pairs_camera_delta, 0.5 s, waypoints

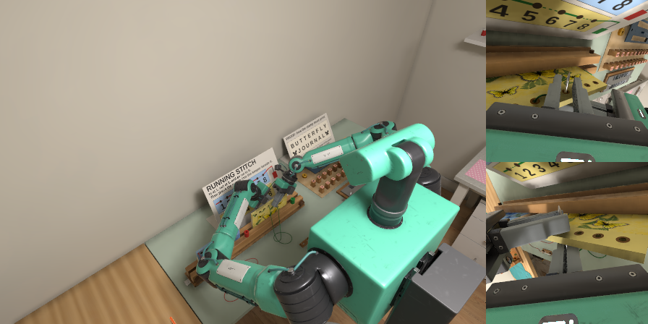R 145 189 1491, -44 87 24, 63 10 77, 3. L 114 175 1511, 51 32 80, 58 -81 -5, 18. Base. Camera 1279, -5 -75 -66

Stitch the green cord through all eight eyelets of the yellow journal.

R: position x=+0 y=+0 z=+0 rotation rx=+0.1 ry=+0.0 rz=+0.0 grip=-3 | L: position x=+0 y=+0 z=+0 rotation rx=+0.3 ry=+0.2 rz=-0.2 grip=-18 | base forward=+0 left=+0 turn_left=+0.0
